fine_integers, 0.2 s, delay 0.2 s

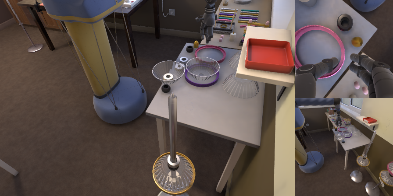R 759 217 819, 0 0 -100, -60 80 0, 30, tips 0 -27 176, 15 26 178, -15 26 178. Base. Camera 1082 -972 1500, -42 56 -71, 85 51 -10
75939,21676,81906,-9974,29762,-20,2966,0,-2659,17620,1517,2554,17787,-1517,2559,17816,0,0,0

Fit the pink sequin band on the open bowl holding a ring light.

75967,21585,78212,-9982,29757,-20,2963,0,-2643,17616,1517,2475,17775,-1517,2525,17816,4,-2,0
